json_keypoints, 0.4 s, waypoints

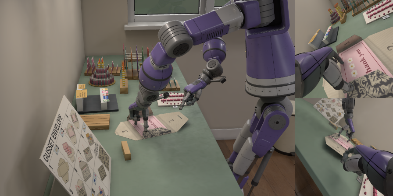R 271 -88 29, 16 14 -98, 74 63 21, 0, tips 33 78 94, 29 110 121, 5 40 64, -10 38 59. L 459 138 22, -1 1 -100, -68 73 2, 47, tips 17 -4 124, 15 -89 126, 6 -44 74, -10 -40 66. Base. Camera 104 1533 730, 21 -90 -37, -97 -22 -1
{"right": {"points": [252.1, -105.3, 146.3, 263.6, -94.3, 27.0, 278.4, -81.6, 31.2], "thumb": [33.0, 78.4, 94.2], "index": [28.9, 109.8, 121.4], "middle": [5.2, 39.7, 64.3], "ring": [-9.7, 38.0, 59.0]}, "left": {"points": [460.6, 136.4, 142.3, 436.7, 162.8, 23.0, 482.1, 113.5, 21.8], "thumb": [17.0, -4.3, 124.4], "index": [15.0, -89.0, 125.8], "middle": [6.2, -43.6, 74.4], "ring": [-9.9, -40.2, 66.0]}, "base": [0.0, 0.0, 0.000]}

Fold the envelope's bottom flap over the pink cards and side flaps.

{"right": {"points": [362.6, -68.8, 185.5, 346.5, -70.7, 66.2, 364.1, -61.3, 65.3], "thumb": [33.0, 78.4, 95.0], "middle": [5.2, 39.7, 64.2], "ring": [-9.7, 38.0, 59.1]}, "left": {"points": [457.3, 138.8, 134.8, 431.7, 166.4, 15.4, 479.8, 114.3, 14.2], "thumb": [18.1, -0.2, 123.4], "index": [15.4, -87.9, 125.4], "middle": [6.2, -43.7, 74.7], "ring": [-9.9, -40.2, 66.4]}}
